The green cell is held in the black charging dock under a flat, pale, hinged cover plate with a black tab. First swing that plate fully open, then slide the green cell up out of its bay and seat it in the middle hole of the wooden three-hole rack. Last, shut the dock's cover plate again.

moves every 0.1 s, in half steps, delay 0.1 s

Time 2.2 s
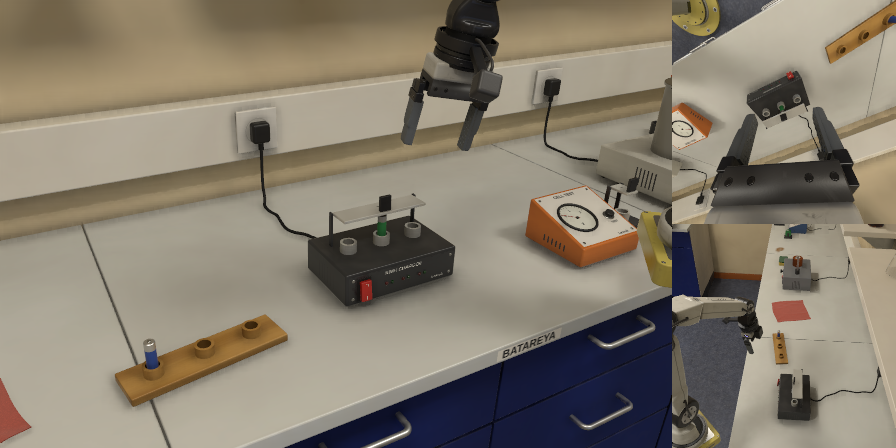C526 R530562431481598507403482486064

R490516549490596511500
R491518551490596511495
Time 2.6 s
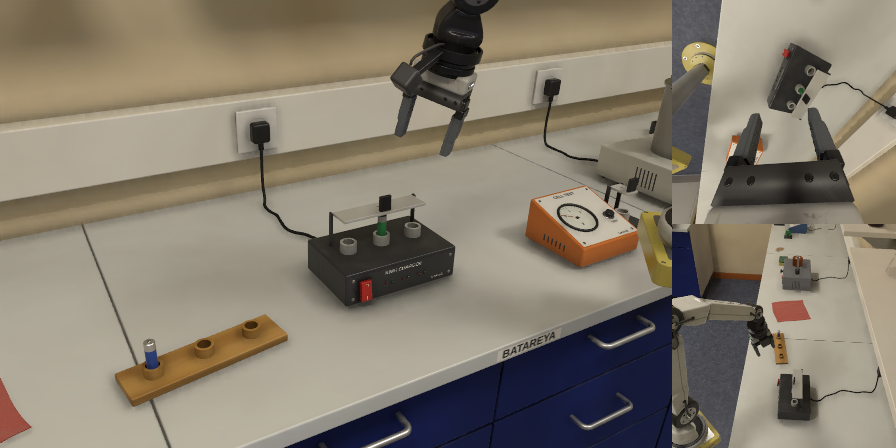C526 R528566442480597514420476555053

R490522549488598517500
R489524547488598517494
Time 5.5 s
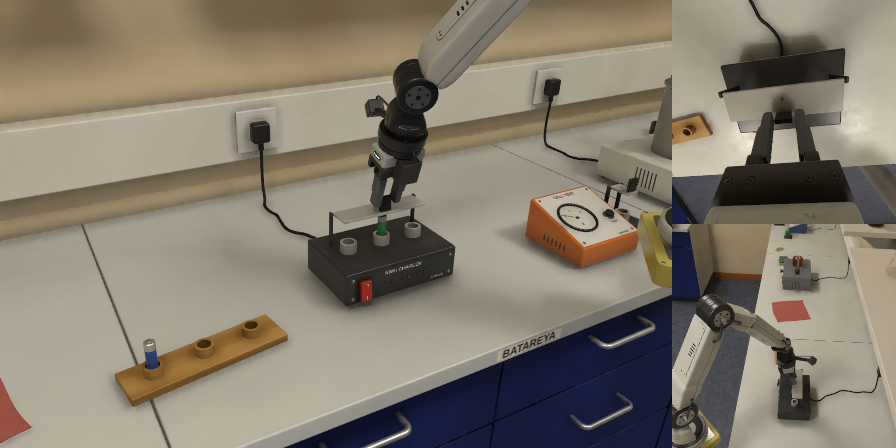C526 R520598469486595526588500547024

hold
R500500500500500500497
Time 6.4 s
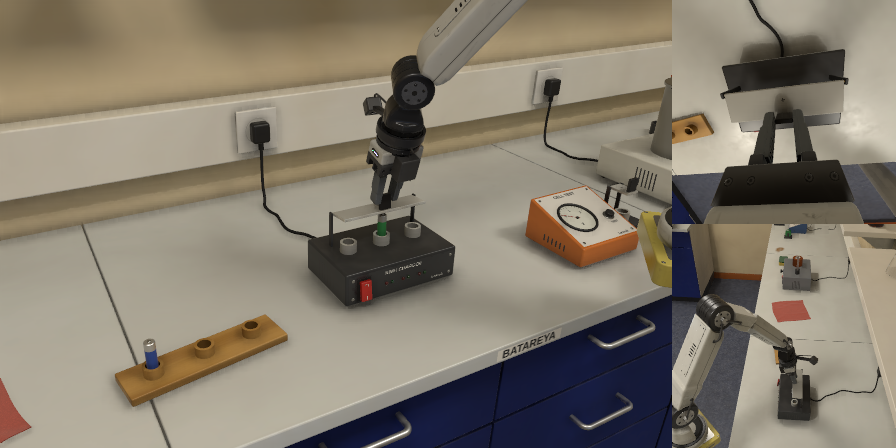C526 R519597470487596524588500547020

R485488529491500495500
R484494532490500494500
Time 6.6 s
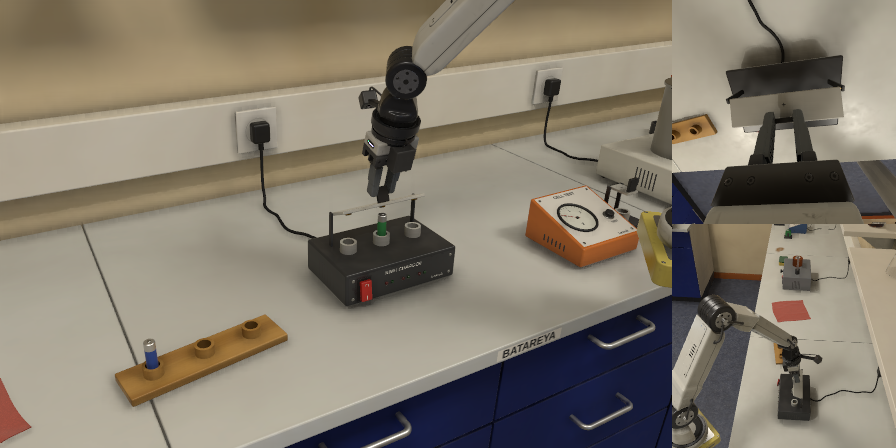C526 R517595473488597521588500547020

R482504533490500494500
R482512533491500495500
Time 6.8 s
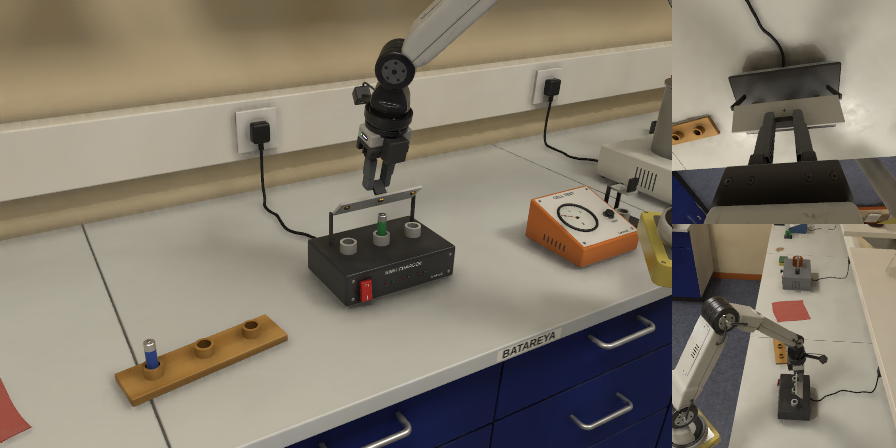C526 R516594476491598518588500547020

R485518529491500495500
R487522524491500495500
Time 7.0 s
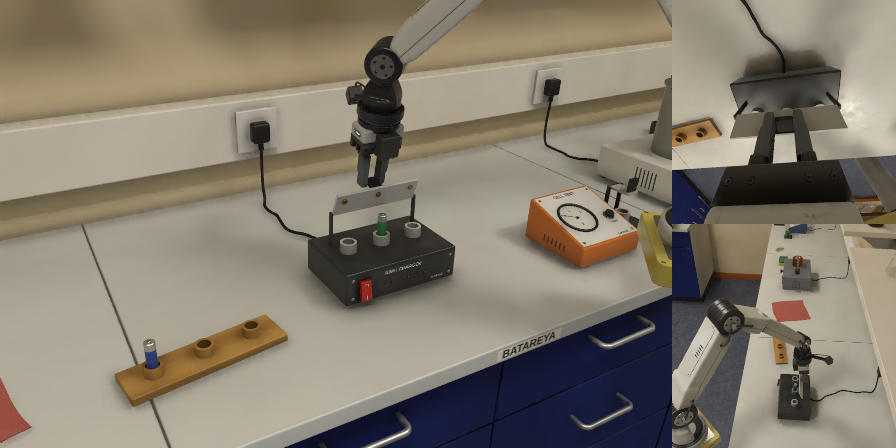C526 R514595479492599514588500547020

R491522518494500496500
R494520512496500497500
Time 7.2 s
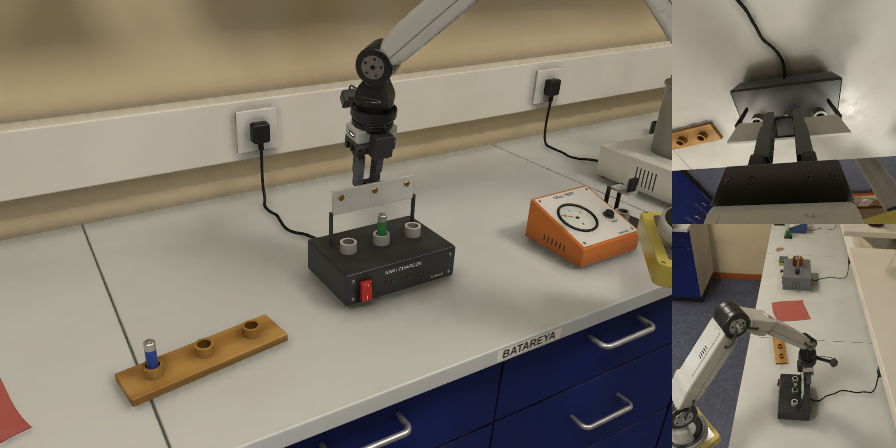C526 R512597482494599511588500547020

R498512505497500499500
hold
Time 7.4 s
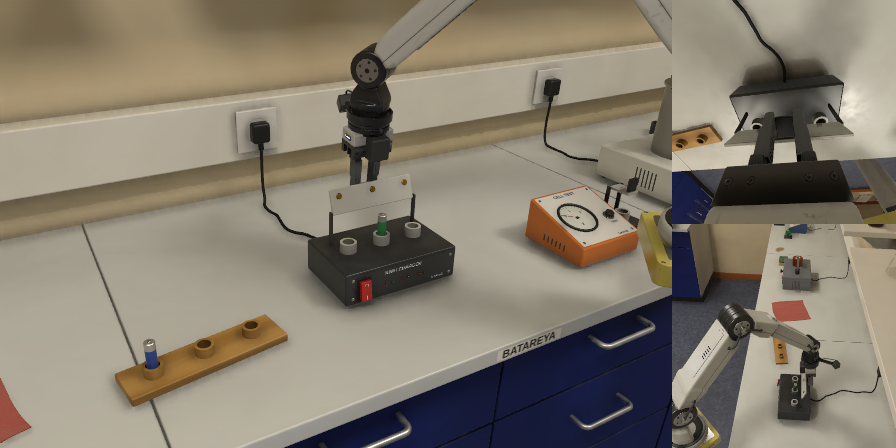C526 R512599484495599509588500547020

hold
R500506500500500500513
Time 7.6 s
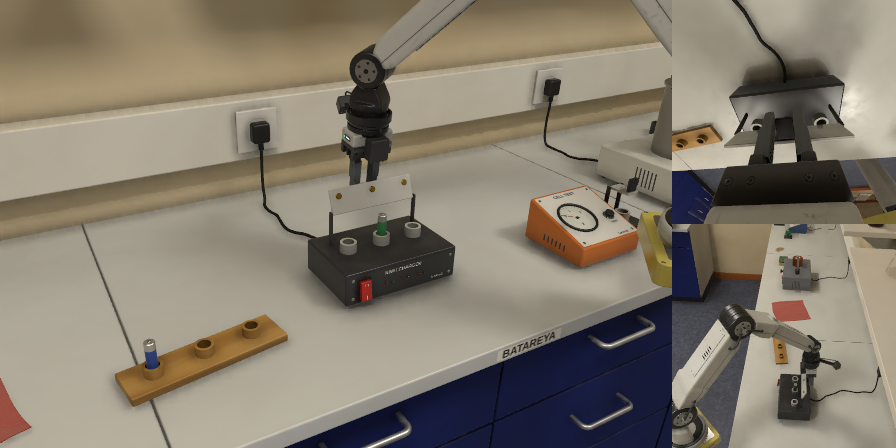C526 R512599484495600509588500547020

hold
hold
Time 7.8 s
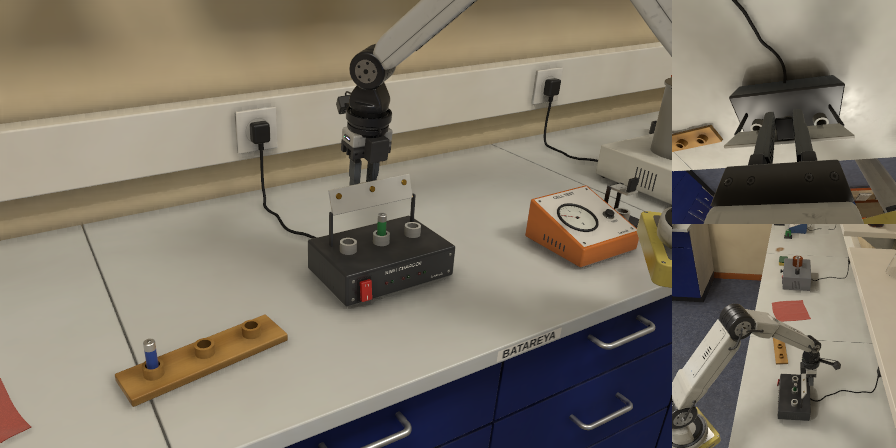C526 R512599484495600509588500547022

hold
R500494500
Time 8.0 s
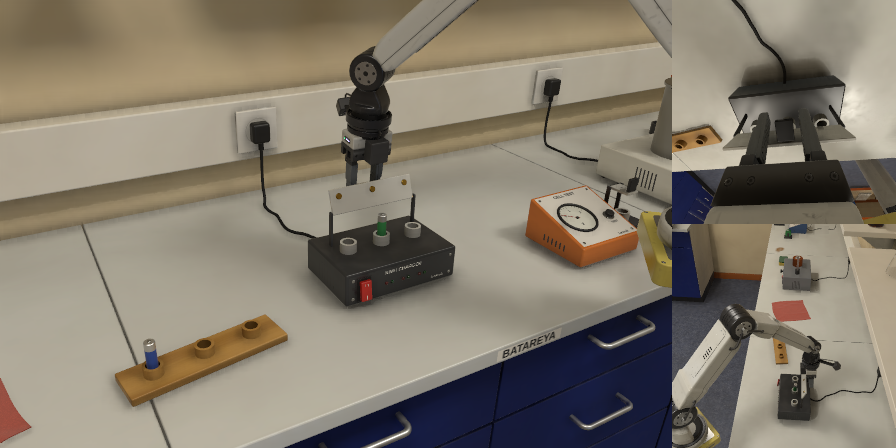C526 R512600484495600508588500547033

R500472500
R500448500503498501500
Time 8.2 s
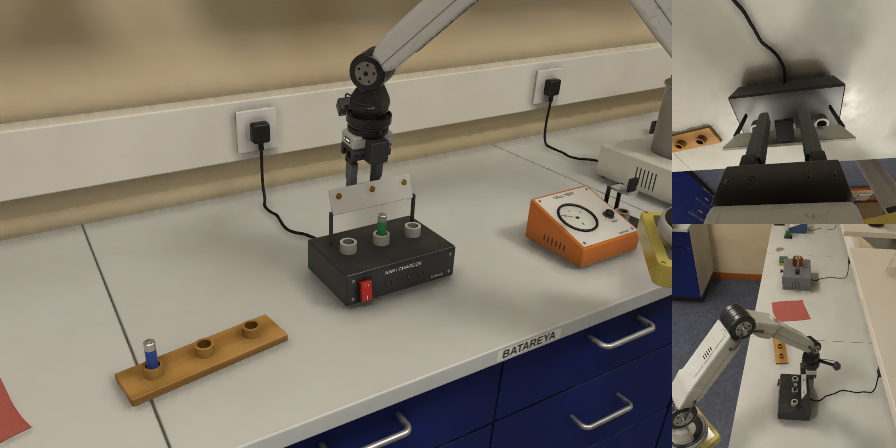C526 R512599484495600509588500547033

R504444489506490504500
R511454477511482508500
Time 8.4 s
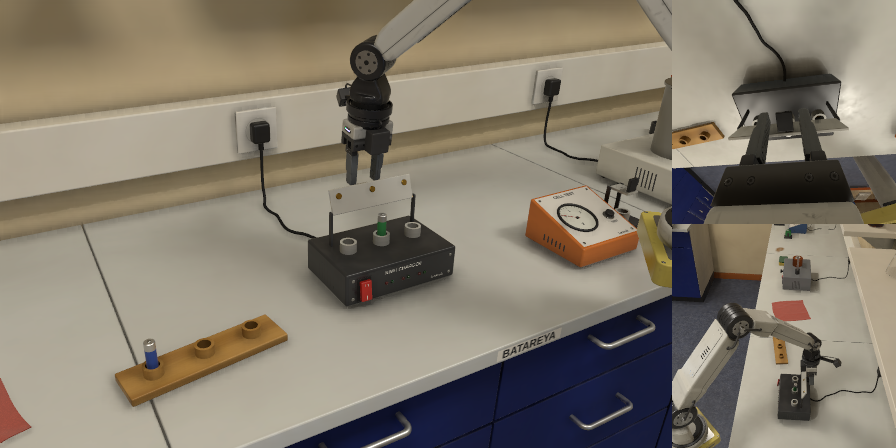C526 R512594484495599509588500548033

R521474459514478511500
R526494448516478510500
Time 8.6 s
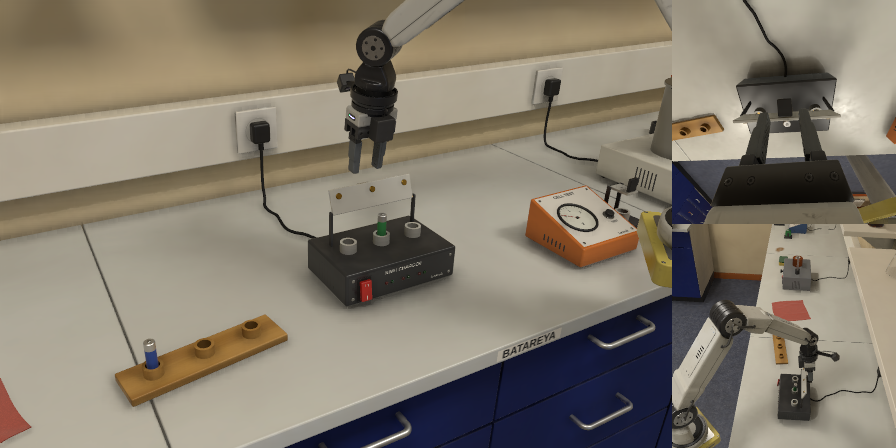C526 R513589481491599512585501553033

R525518450517476512500
R520536462515476513497
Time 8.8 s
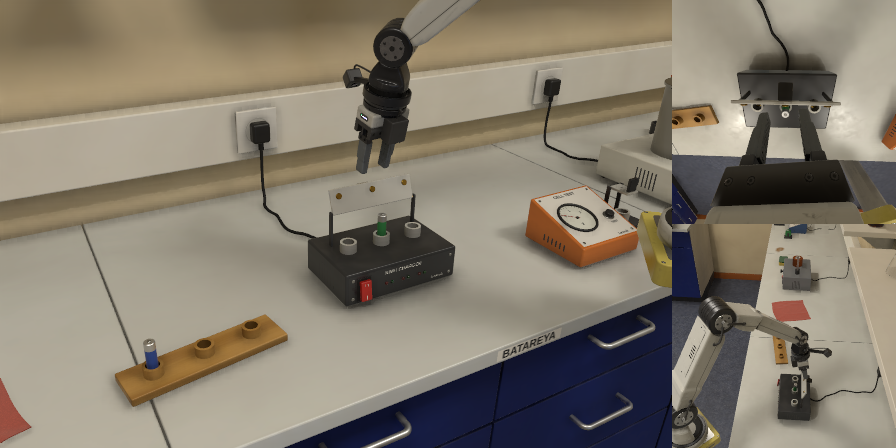C526 R516588476486597517580501560033

R510540480511480510500
R503536492508486507500
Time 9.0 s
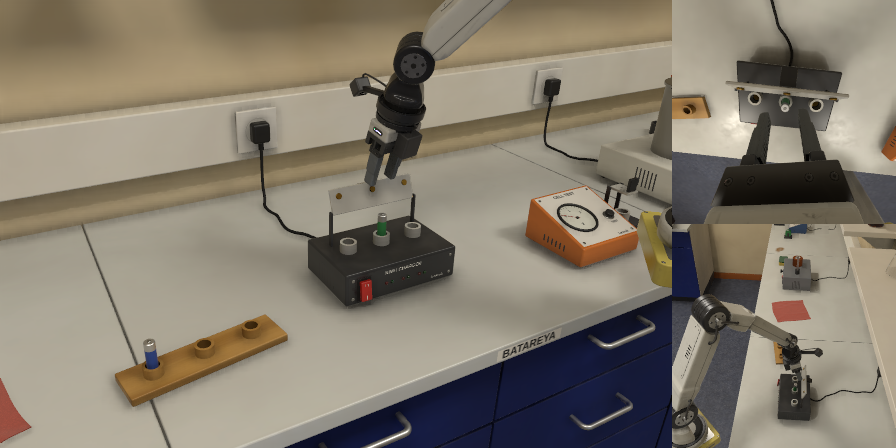C526 R518592472480595522574501567030

R499522498
R500508500503498501500
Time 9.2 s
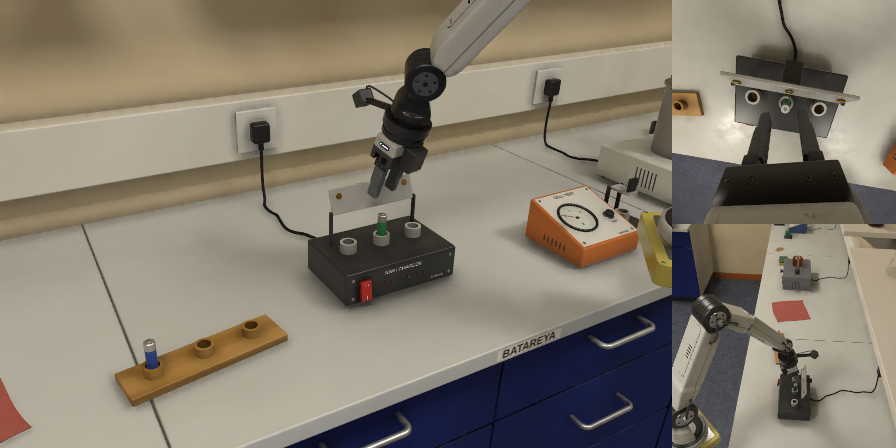C526 R518596471476594523570500571030

hold
hold
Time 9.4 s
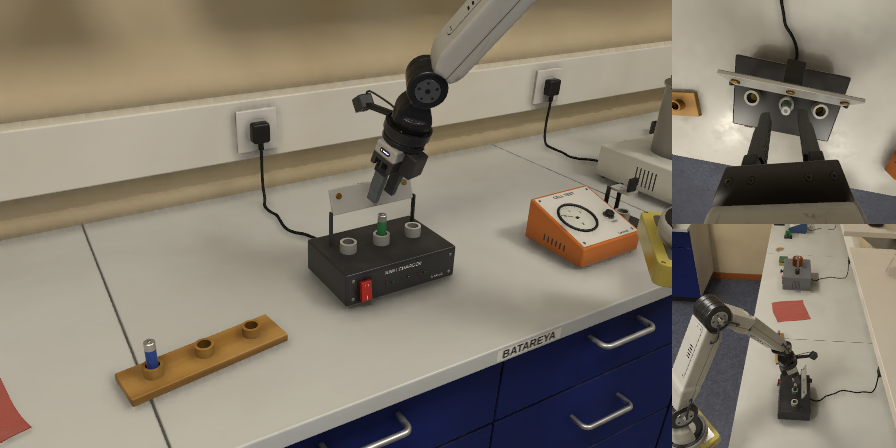C526 R518597471475594524569500572030

R500516500
R501536502
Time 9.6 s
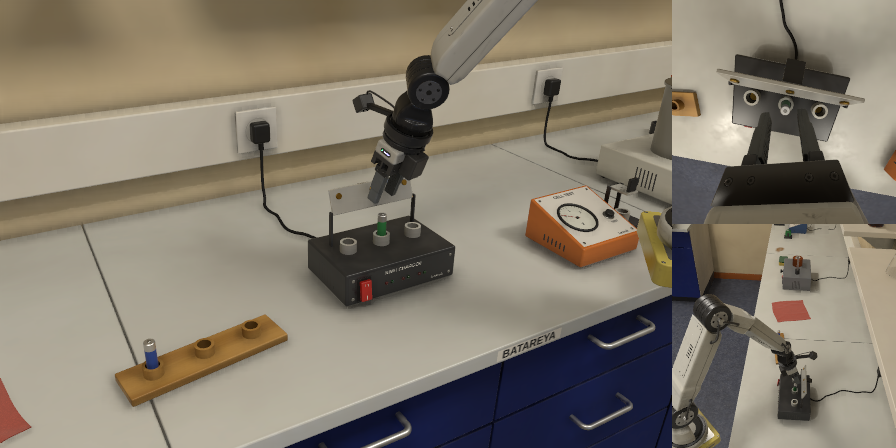C526 R518597471475594524569500572030

R501550502
R500552500
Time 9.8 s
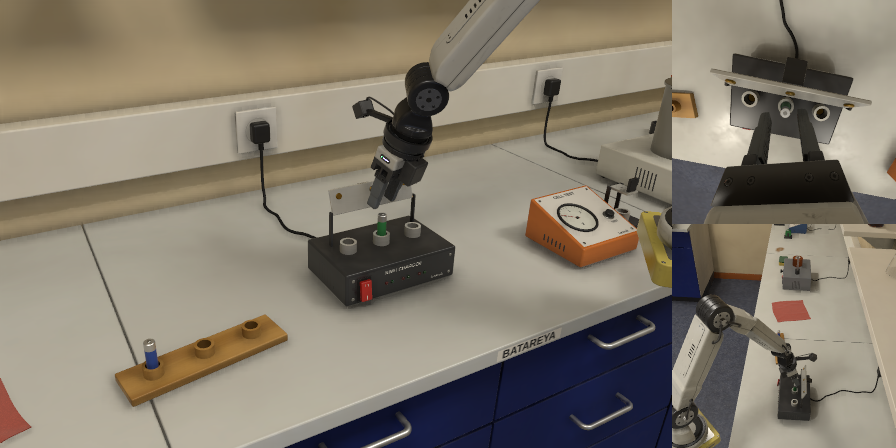C526 R518600471475594524569500572030

R500542500
R502528499
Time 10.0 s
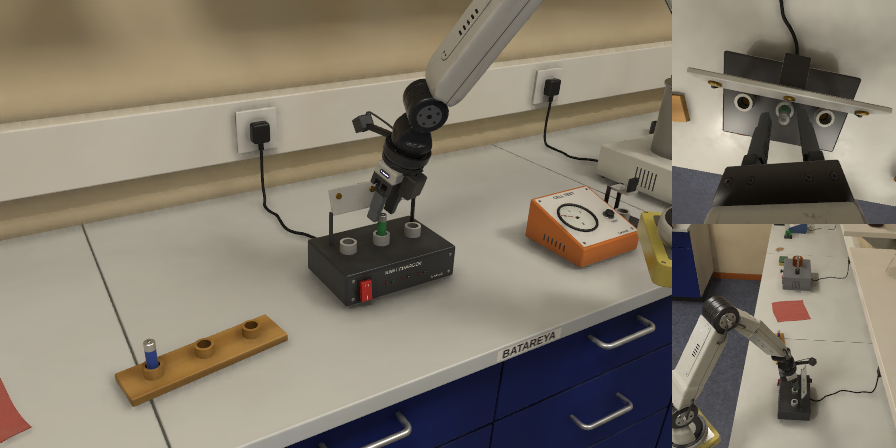C526 R518606471475594524569500572030

R500512500500498500500
R500504500
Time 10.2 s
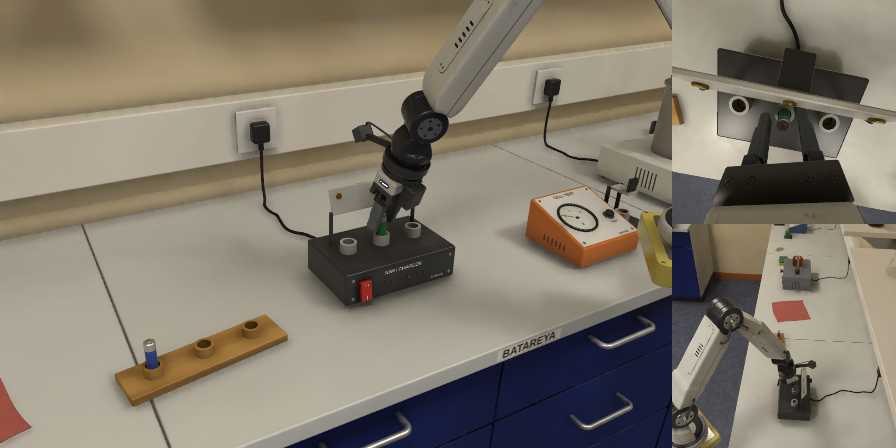C526 R518609471475594524569500572030

hold
R500500500500500500470
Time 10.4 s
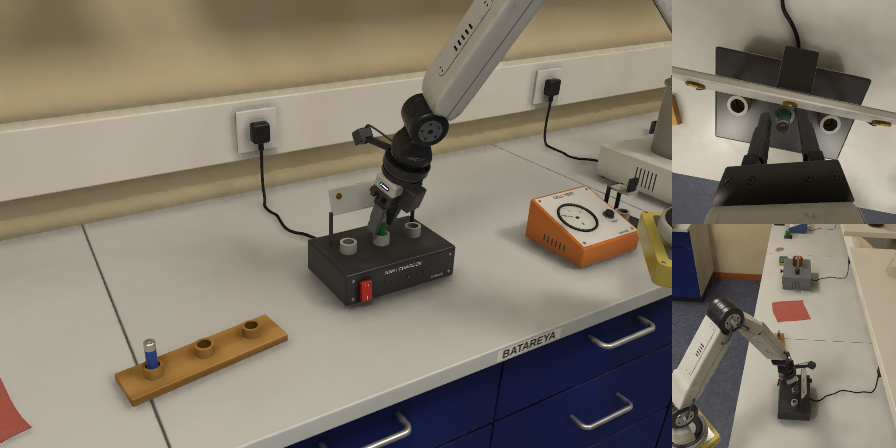C526 R518610471475594524569500573030

hold
hold
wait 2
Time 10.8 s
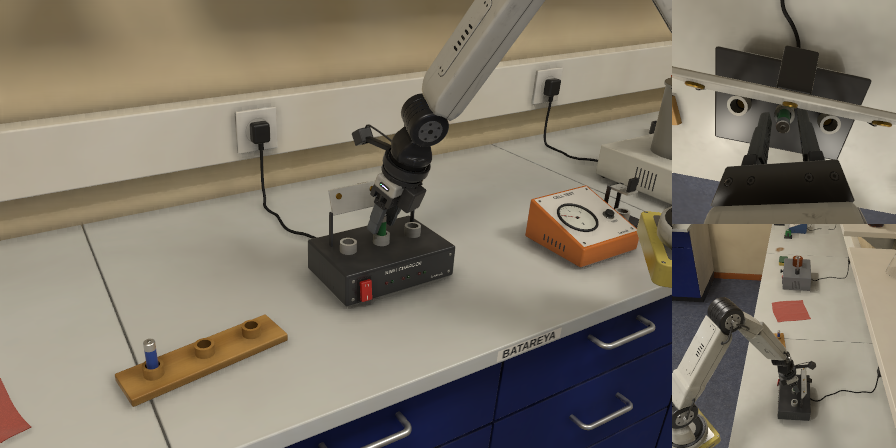C526 R518610471475594524569500573030

hold
R500498500
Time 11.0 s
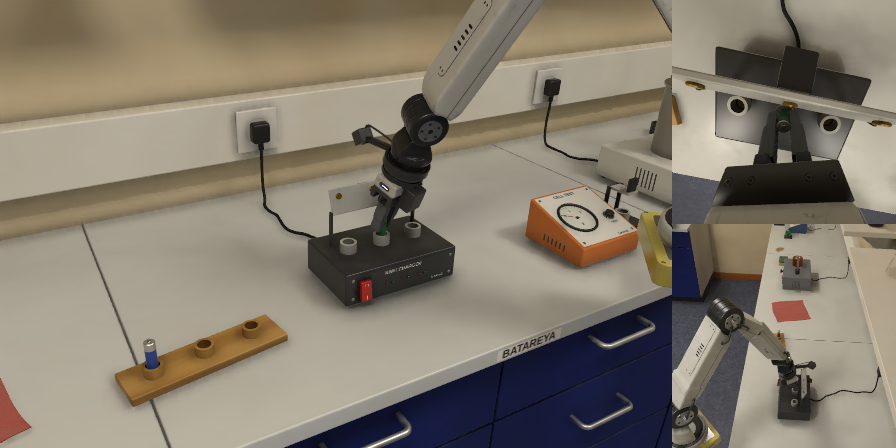C526 R518610471475594524569500573013

R500490500
R500478500
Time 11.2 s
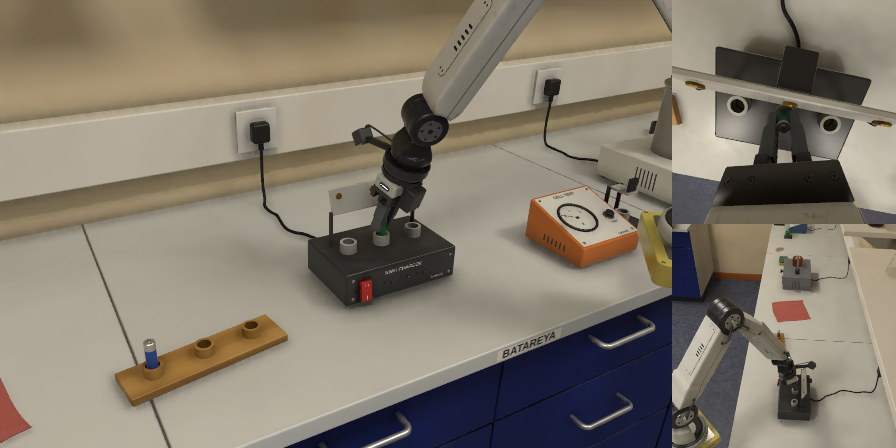C526 R518610471475594524569500573013

R500464500
R498450496
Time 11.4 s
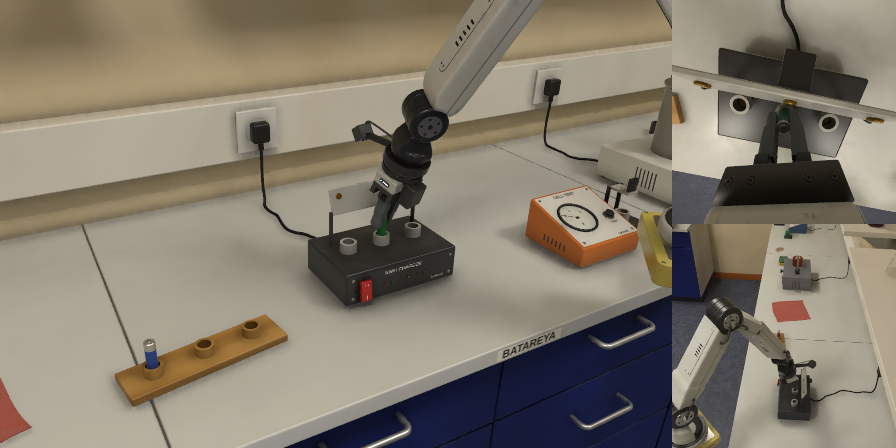C526 R518607471475594524569500573013

R483436484500492500500
R462432467500482500500
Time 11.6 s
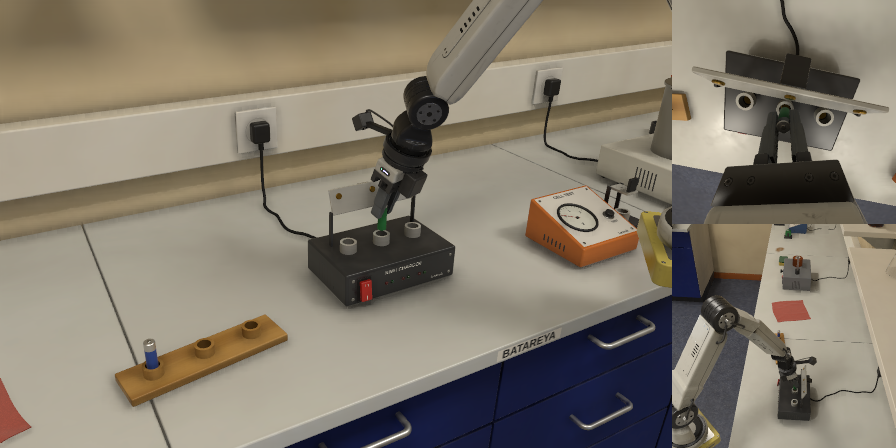C526 R518602471475594524569500573013

R439456447500478500500
R422484433500478500500
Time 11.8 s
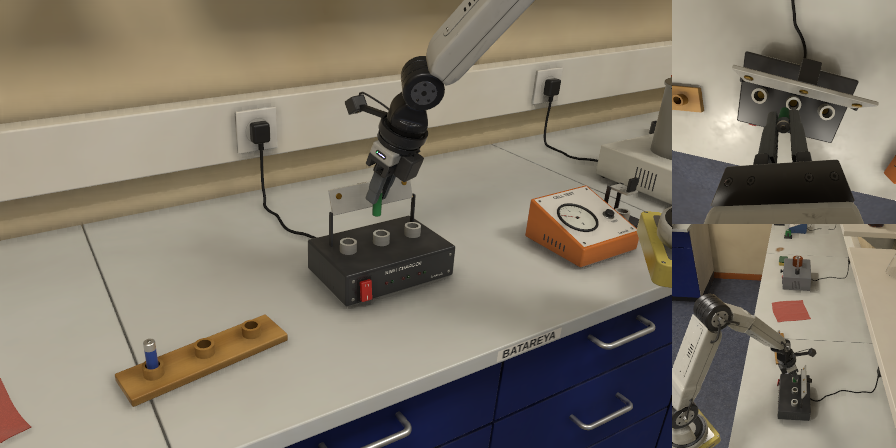C526 R515595467473594523564500577013

R416506425500480500500
R415512423498480501500
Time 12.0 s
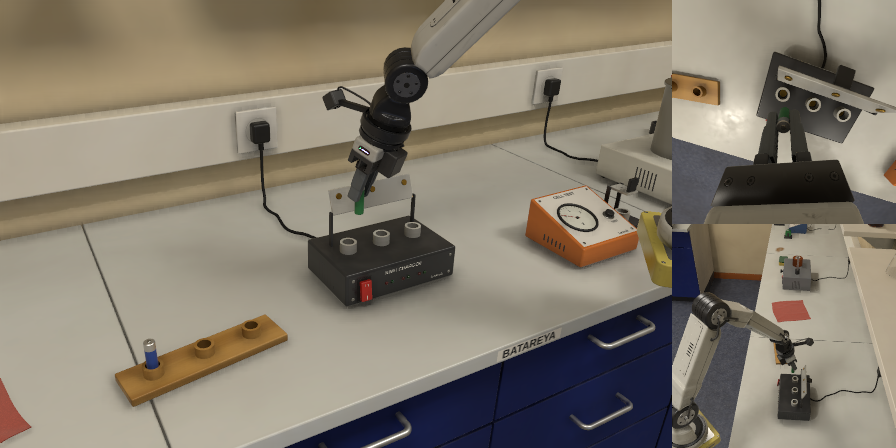C526 R506593460472594520558500582013

R415514423498480501500
R416514425500480500500
